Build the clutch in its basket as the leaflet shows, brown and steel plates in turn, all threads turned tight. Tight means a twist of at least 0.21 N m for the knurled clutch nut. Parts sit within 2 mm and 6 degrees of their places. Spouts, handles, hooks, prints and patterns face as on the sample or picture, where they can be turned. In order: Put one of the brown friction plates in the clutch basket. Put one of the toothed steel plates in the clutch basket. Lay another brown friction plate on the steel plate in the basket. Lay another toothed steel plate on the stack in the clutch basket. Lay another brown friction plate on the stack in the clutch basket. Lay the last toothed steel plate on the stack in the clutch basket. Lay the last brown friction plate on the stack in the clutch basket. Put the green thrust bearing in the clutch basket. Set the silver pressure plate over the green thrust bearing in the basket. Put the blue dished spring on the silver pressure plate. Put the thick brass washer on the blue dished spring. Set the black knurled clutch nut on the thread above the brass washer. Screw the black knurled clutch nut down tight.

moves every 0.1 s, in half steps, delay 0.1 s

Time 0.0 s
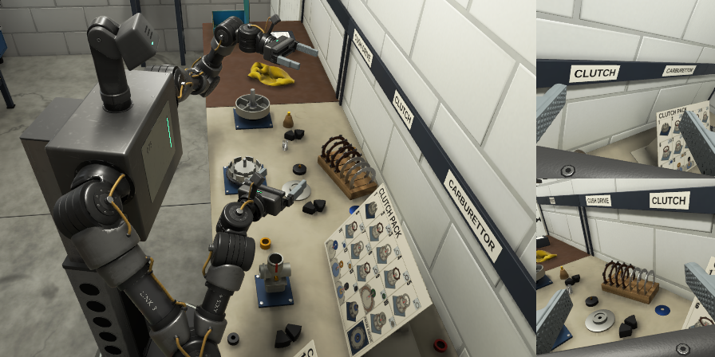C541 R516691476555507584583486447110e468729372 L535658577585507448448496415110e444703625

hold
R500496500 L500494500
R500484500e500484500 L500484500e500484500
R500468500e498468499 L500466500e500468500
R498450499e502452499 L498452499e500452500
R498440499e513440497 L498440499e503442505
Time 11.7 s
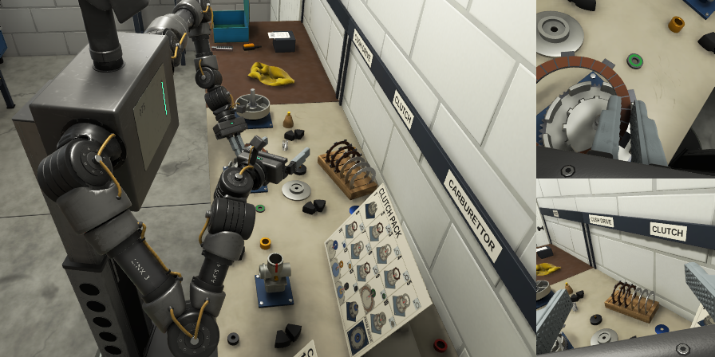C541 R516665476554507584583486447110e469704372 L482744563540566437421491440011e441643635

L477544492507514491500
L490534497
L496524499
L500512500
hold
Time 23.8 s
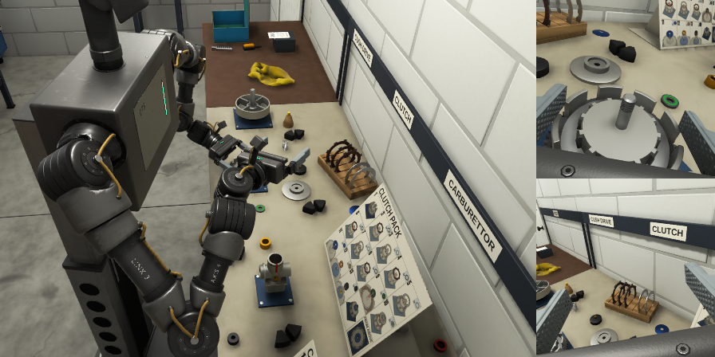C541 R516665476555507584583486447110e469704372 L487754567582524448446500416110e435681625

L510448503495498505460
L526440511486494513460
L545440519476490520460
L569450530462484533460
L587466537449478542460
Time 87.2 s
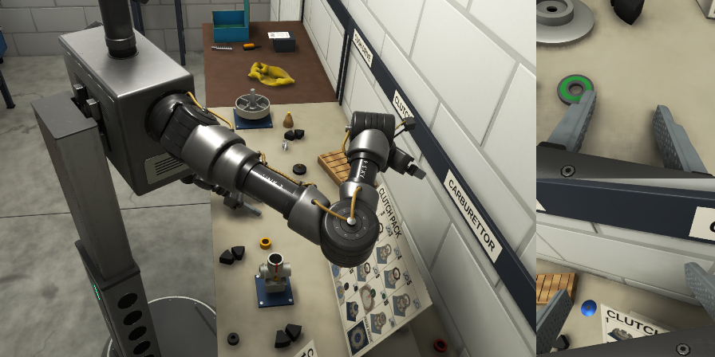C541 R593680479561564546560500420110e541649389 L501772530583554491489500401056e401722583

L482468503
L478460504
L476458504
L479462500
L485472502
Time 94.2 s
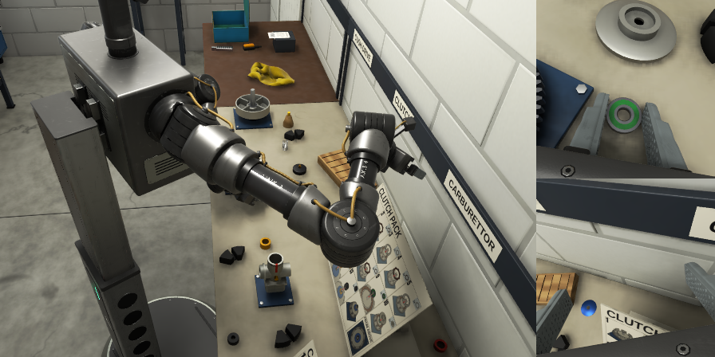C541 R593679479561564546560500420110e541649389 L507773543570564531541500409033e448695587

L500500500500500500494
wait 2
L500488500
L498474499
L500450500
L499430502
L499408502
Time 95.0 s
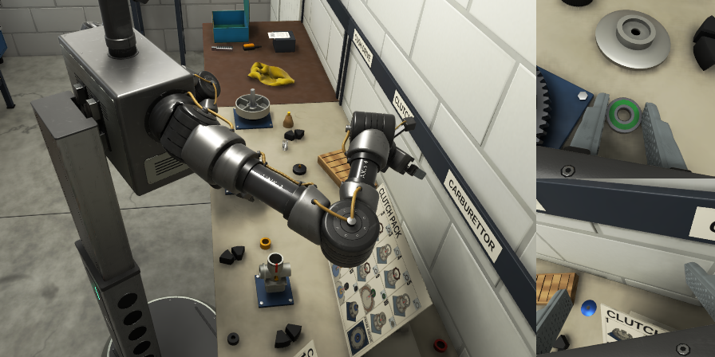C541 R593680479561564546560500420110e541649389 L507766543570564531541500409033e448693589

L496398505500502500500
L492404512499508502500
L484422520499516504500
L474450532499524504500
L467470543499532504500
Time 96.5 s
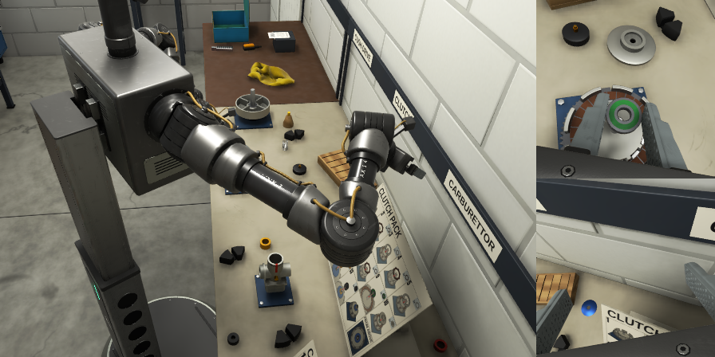C541 R592679479561564546560500420110e541649389 L486744567574565481474500403033e407671632

L499508502
L500504500
hold
hold
hold
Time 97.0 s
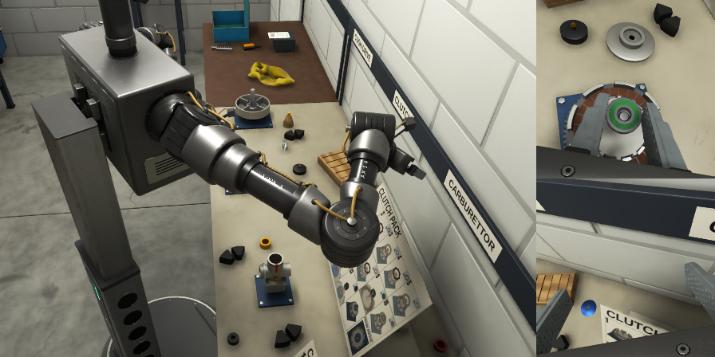C541 R593680479561565546560500420110e541649389 L486746568574564479472500404033e404671633

hold
L501502498
L503504497
L503506497
L502508499
L501514498
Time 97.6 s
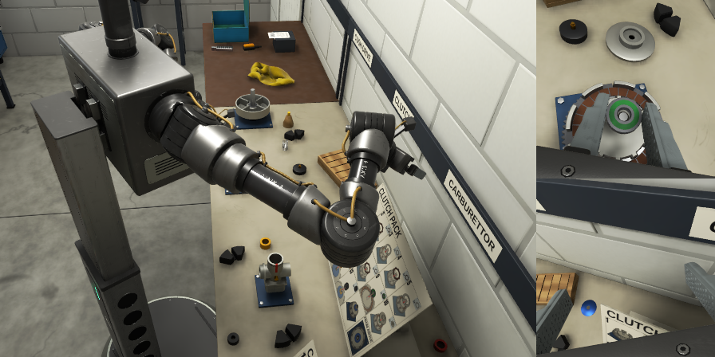C541 R593680479561564546560500420110e541649389 L486747568574564479472500404033e405672633

L501520498
L501528498502500501500
L500532500
L500532500
L498528499
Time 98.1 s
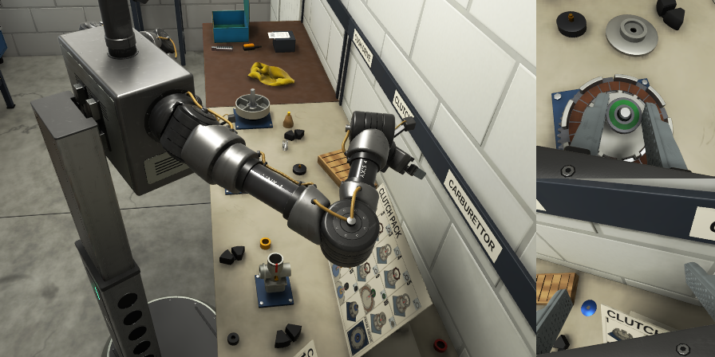C541 R593679479561564546560500420110e541649389 L487752568573565479472500404033e405676631

L498522499
L500516500
hold
L500502500
hold
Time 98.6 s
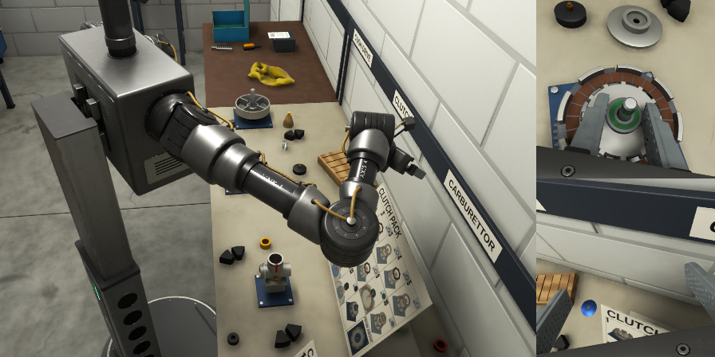C541 R593679479561564546560500420110e541649389 L487757568574564479472500404033e405679629

hold
L500502500500500500515
hold
hold
L499502498
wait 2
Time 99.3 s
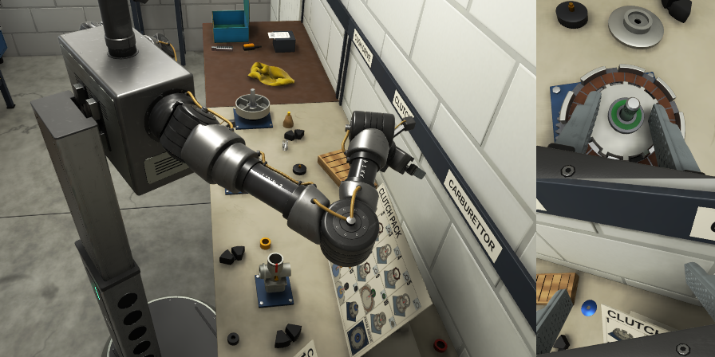C541 R592679479561564546560500420110e541649389 L487757568574564479473501404048e405679629

hold
hold
L499484496
L499466496
L507438498e510458517
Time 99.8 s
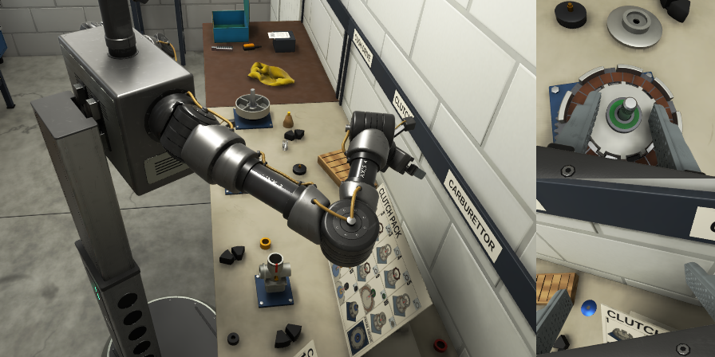C541 R593679479561564546560500420110e541649389 L487755568574564479472500404048e405679629

L518426495499498502526e524448517
L545444488501494504500e557456504
L573478477500492506500e588478481
L600510470502490509500e613496459
L611524467502488509500e619502444
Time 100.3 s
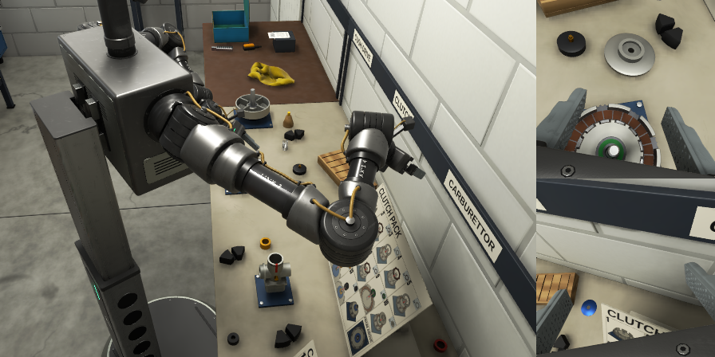C541 R592679479561564546560500420110e541649389 L496744565573566482476500403074e415670631

L615532466501486511500
L614534465502486509500
L602536468502486509500
L584538474502488507500
L555536482
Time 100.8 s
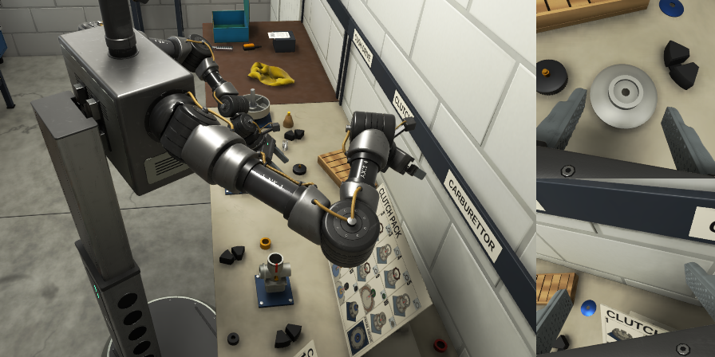C541 R593680479561565546560500420110e541649389 L523753557569572491487500401074e441673614

L529528492501496502500
L509516498
hold
hold
hold
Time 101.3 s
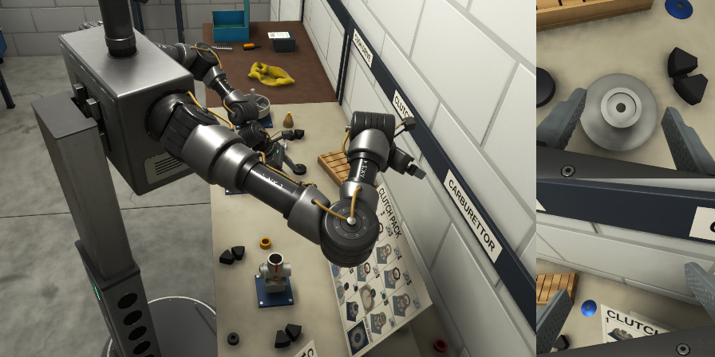C541 R593679479561564546560500420110e541649389 L529757555568573493490500401074e447676606

hold
L502508501
L506516500
L511530499
L515540498
L518548497
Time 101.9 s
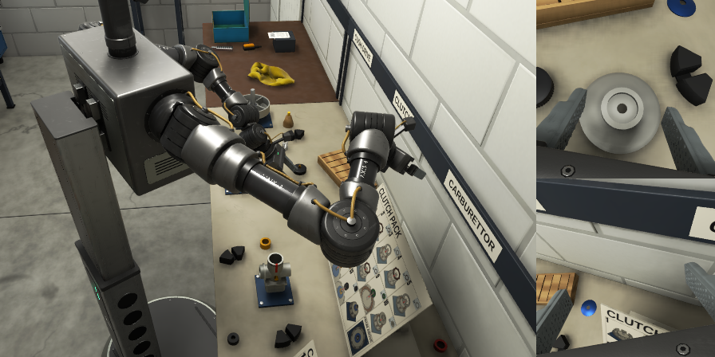C541 R593679479561564546560500420110e541649389 L530760555568573493490500401074e447678605

L518546497
L513536497
L506524500
L504512501
hold
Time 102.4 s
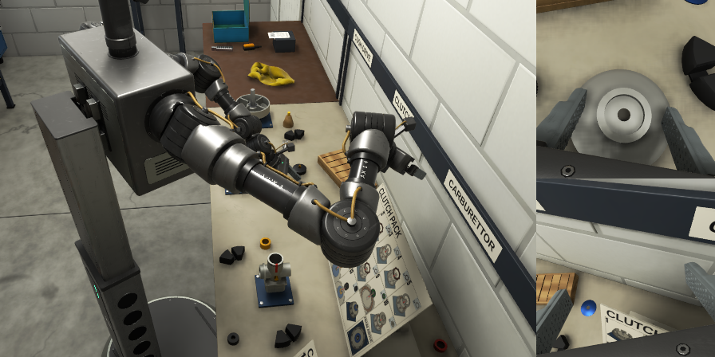C541 R593680479561564546560500420110e541649389 L534770554568573493490500401074e449684599

hold
L498498499500502500471
hold
hold
L500500500
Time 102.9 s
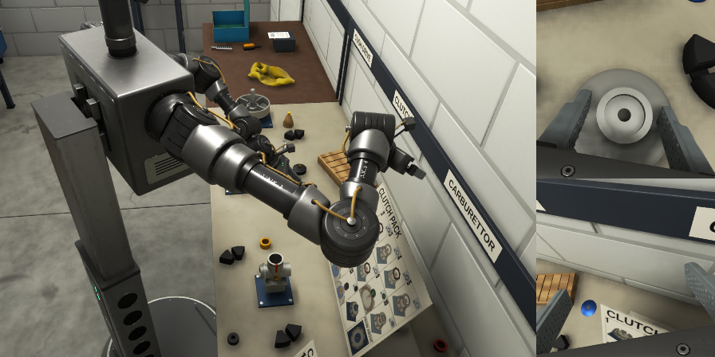C541 R593680479561564546560500420110e541649389 L534770554568573493489500401057e449684598

hold
hold
L500500500500500500493
L500500500500500500504
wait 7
L500488500
L500472500
L500444500
L499420502
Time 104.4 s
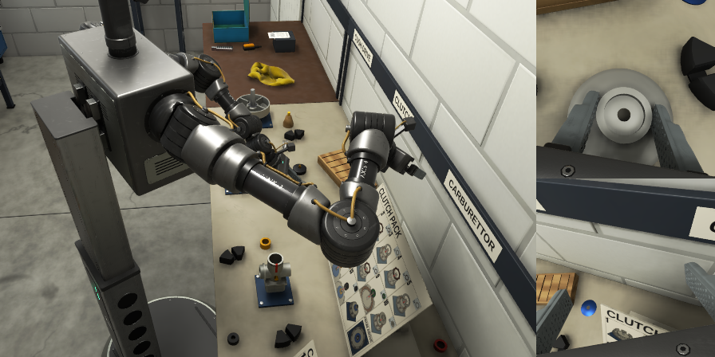C541 R593680479561564546560500420110e541649389 L534768554568573493489500401051e449683599

L497400503e506438539
L491392504e503432542
L473402507e491440545
L453424514e476454549
L423454524e453472557
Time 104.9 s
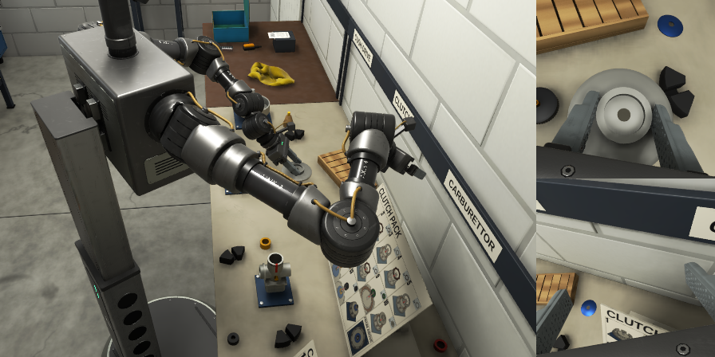C541 R593680479561565546560500420110e541649389 L532746555568573493489500401051e449669609

L400474530e435484563
L382492536e418496564
L380498537e408502561
L378504536500498500500e399510557
L385506534e395514549
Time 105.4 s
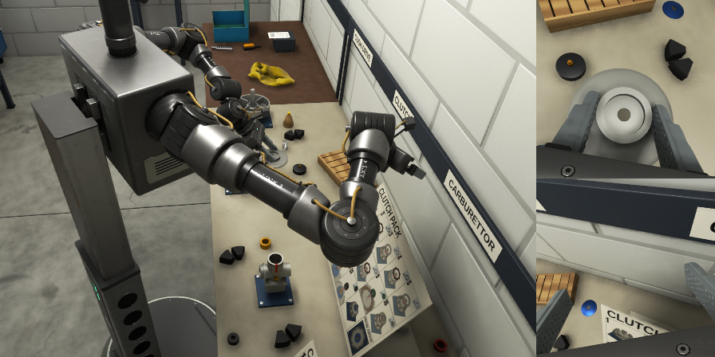C541 R593679479561564546560500420110e541649389 L509740562568573493489500401051e433666623

L401510528e402518537
L425514523
L454518514
L476516506
L493510502
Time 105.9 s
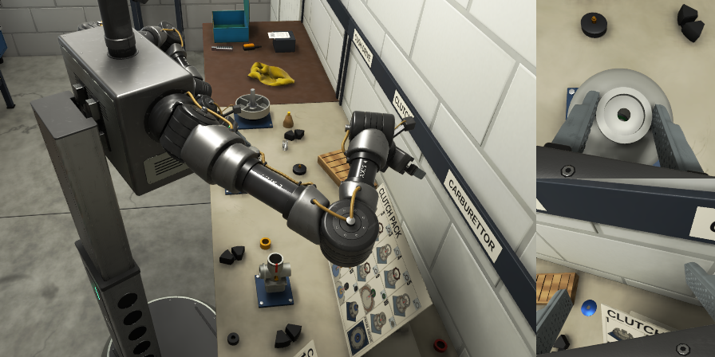C541 R592679479561564546560500420110e541649389 L487742568568573493490500401051e412670632

hold
L500500500
hold
hold
hold
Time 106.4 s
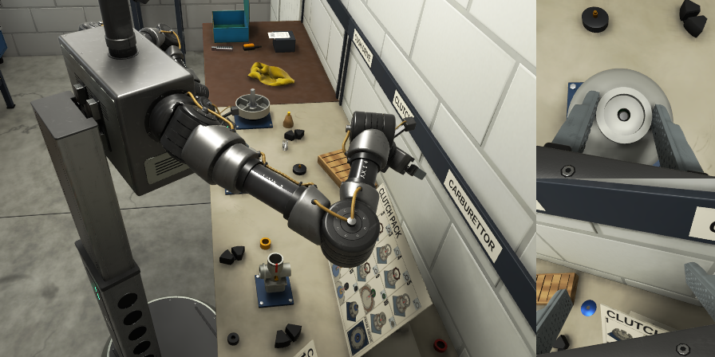C541 R593680479561564546560500420110e541649389 L486744569568573493490500401051e410671632

L502500499
L502502499
L503506497
L503510497
L503514497
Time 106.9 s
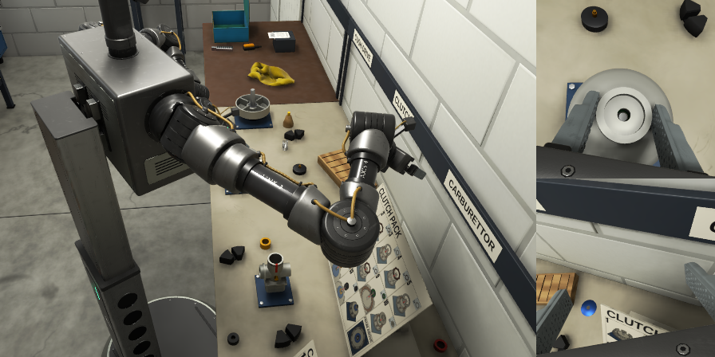C541 R593680479561564546560500420110e541649389 L487745568568573493490500401051e411672631

L501520498
L498528499
L498534499
L500536500
L500532500
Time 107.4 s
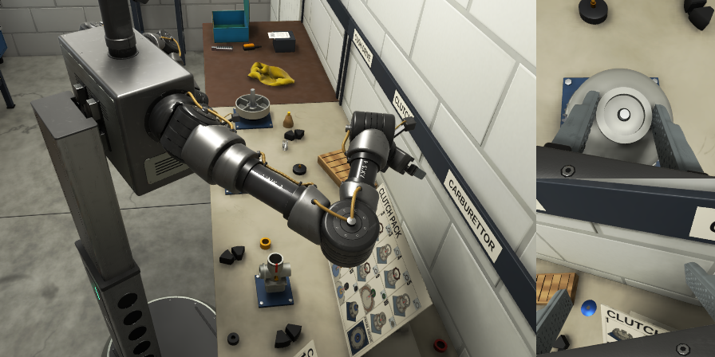C541 R593679479561564546560500420110e541649389 L487751568568573493490500401051e410676629

L500524500
L498516499
L500508500
hold
hold
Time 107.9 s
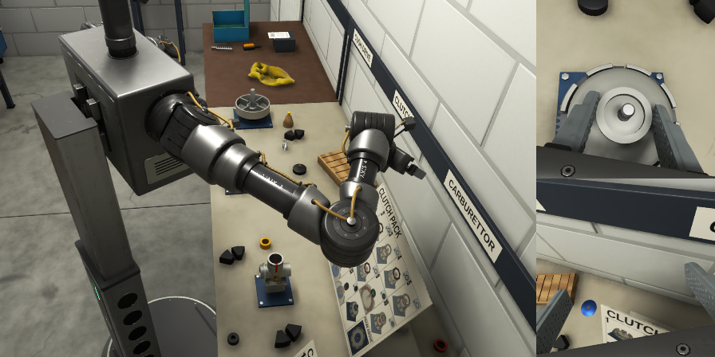C541 R593679479561564546560500420110e541649389 L487756568568573493490500401051e409680628

L500502500500500500515
hold
hold
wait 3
R496504513501500498460 L498486499
R493512533503500497460 L498472501
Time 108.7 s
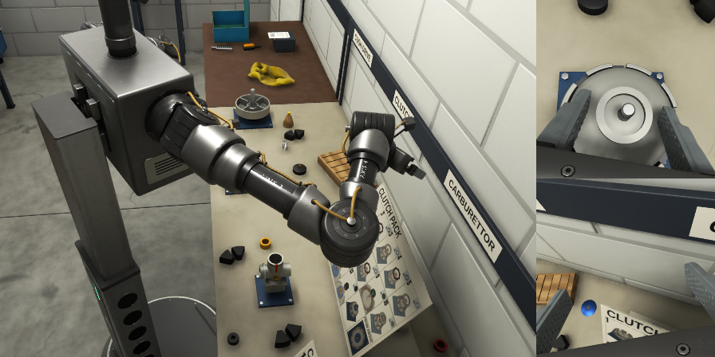C541 R593679479561564546560500420110e541649389 L487756568568573493490500401066e409680628

R487526563507500491460 L498450508e508460517
R482536586510502488500 L498436516500498500500
R477542604510502486470 L494428536500492500500
R476542609510502486500 L488432559500486500500
R474548609510502486500 L480444588500480500500
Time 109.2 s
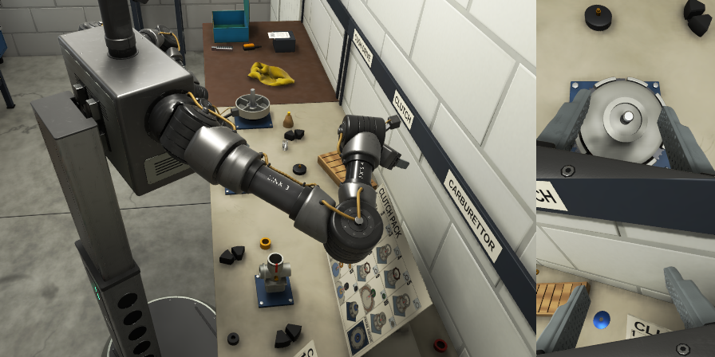C541 R590686494566557549559500419070e545659400 L486744571568573495492500400066e409671632

R473552603510504488500 L474458609502474499500
R476570585504508495500 L472468623503472497500e422454526
R482584565500512500500 L471472625502470494500e419456521
R487604546498518508500 L473472627502470494500e417464514
R488616534497522512500 L471472627502470494500e419468508
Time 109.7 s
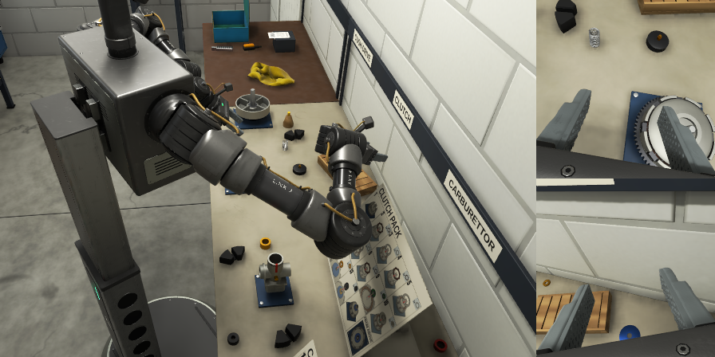C541 R584701517572551548555500417064e545680418 L480733596569572509512501401066e393658639

R488620528494524513500 L471474625502472492500e424472504
R489618526494524513500 L471472625503472490500
R491620526495526511500 L474474615503476490500
R491618526495526509500 L477478597500478492500
R491616524493522509500 L484486570502484494500
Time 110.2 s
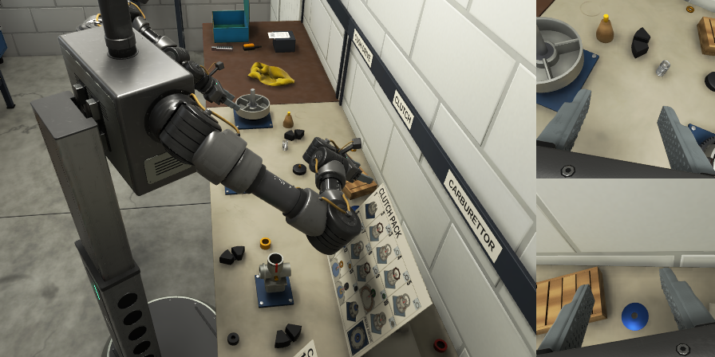C541 R582730525574560531537502407064e543688431 L474727626570567527535501406066e375651640

R493610519494518507500 L491490545501490496500
R495598511497512503500 L496494522
R496586505499506502500e485518537
R499560502
R498540499
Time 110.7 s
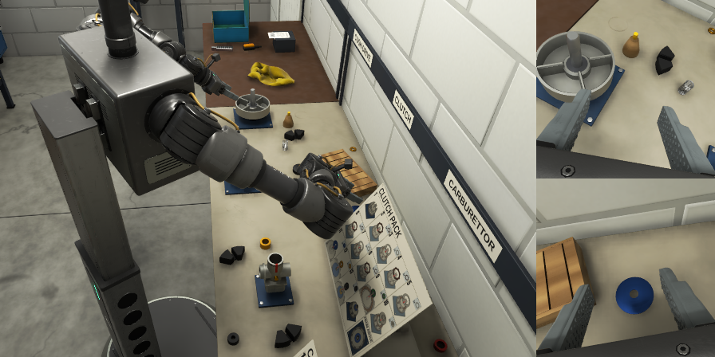C541 R580755529575564519524500403064e540693446 L471725637569565532542500409066e369650640

R500518500
R498508499500500500500
hold
hold
hold
